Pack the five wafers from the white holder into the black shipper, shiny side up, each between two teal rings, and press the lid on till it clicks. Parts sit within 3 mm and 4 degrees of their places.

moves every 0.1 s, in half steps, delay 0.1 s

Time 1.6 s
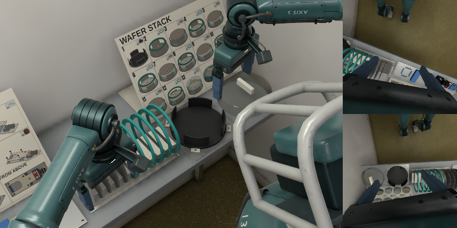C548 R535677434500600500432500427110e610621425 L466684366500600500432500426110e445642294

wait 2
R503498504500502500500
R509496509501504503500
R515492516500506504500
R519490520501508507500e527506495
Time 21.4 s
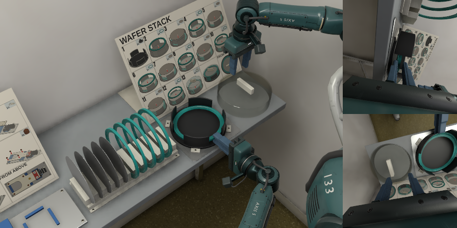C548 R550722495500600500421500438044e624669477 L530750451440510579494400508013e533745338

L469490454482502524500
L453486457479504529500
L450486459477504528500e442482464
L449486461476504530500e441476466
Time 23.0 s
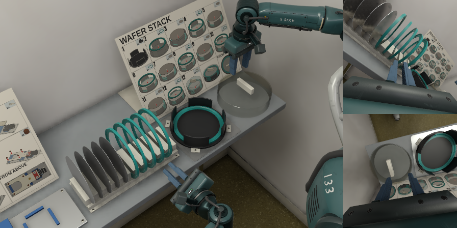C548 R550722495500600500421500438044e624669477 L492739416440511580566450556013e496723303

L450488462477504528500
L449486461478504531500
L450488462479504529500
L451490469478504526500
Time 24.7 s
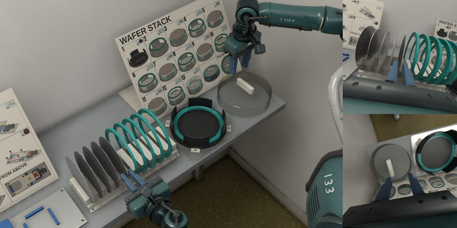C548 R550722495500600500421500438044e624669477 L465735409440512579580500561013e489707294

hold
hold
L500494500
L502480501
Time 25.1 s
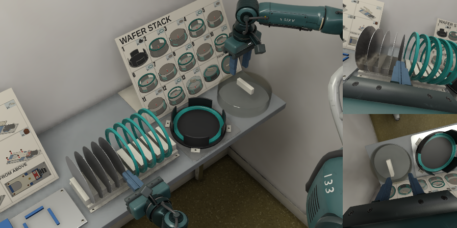C548 R550722495500600500421500438044e624669477 L465735410440512579580500561000e489707294

L502456501
L500428500
L499406502
L499394502
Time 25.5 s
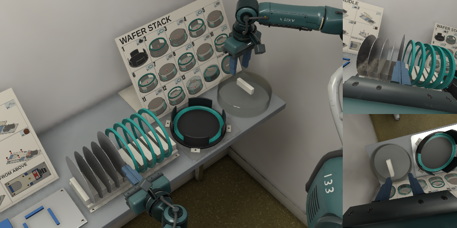C548 R550722495500600500421500438044e624669477 L465726410440513579580500561000e487703293

L500390500
L500390500
L499388502503498499500e488440505
L501390503507498492500
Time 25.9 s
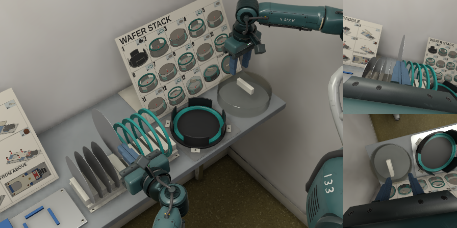C548 R550722495500600500421500438044e624669477 L465703410440513579580500560000e484692292

L511398509512498484500
L523408516518496476500
L540434530523494472500
L557468542524494470500
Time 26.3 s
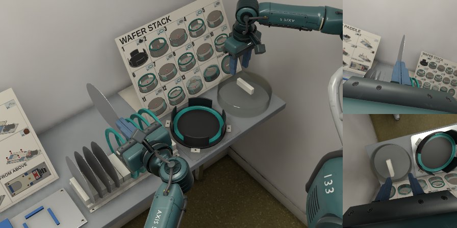C548 R550722495500600500421500438044e624669477 L468681411440513579578486562000e482682295

L569500549522494469500
L569524549522494469500
L569538549524494470500
L565542547524494470500
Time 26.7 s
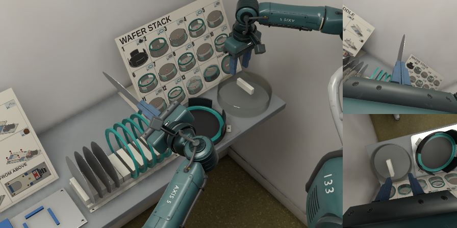C548 R550722495500600500421500438044e623669477 L481679421439513578568458560000e481686312

L565546547522496469500
L566546545522496469500
L565546544522494469500e533552570
L565548544522494469500e538550566
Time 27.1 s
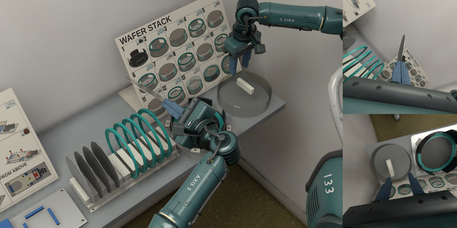C548 R550722495500600500421500438044e624669477 L495689431439514578553434553000e486698328

L562552545522496469500
L558556543524496470500
L554562538524494470500
L552566534522494469500
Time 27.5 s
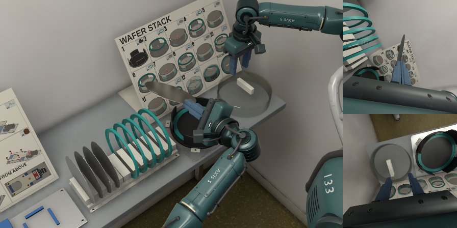C548 R550722495500600500421500438044e623669477 L508700441440514578534415541000e495710341

L547570531522496469500
L540574530522496469500
L537578528522496469500
L536576525521496471500
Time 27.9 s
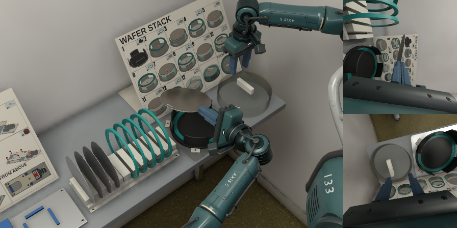C548 R550722495500600500421500438044e624669477 L518715448440515578510404527000e507723346

L533570523517496478500e544534507
L527560520512498484500e534522508
L522548515508500491500
L516532509503500495500
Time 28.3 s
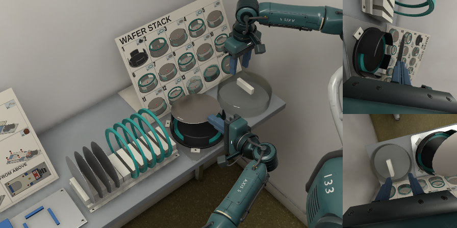C548 R550722495500600500421500438044e624669477 L525730454440515579493401514000e517731348

L509518505
hold
hold
hold
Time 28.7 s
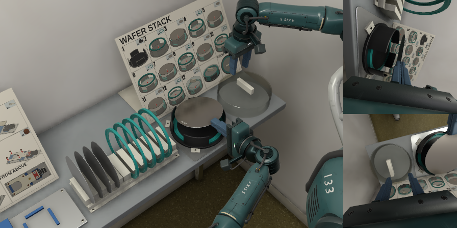C548 R550722495500600500421500438044e624669477 L527735455440516579490401512000e520733348

L500506500502500501500
L499514502502500504500
L500524500504500505500
L500530500505500503500
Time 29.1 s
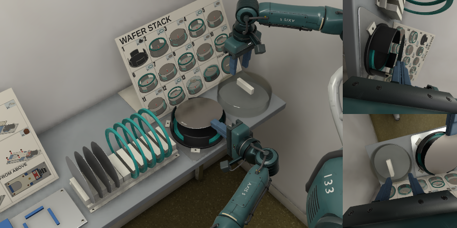C548 R550722495500600500421500438044e624669477 L527737455440514579492401511000e520733348

L500534500
L500534500
L500532500
L500528500
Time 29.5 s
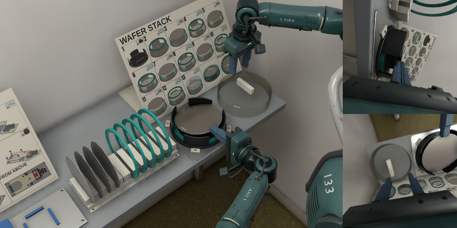C548 R550722495500600500421500438044e624669477 L527744455440512579493401509000e522735347

L500520500
L500512500
hold
L500502500
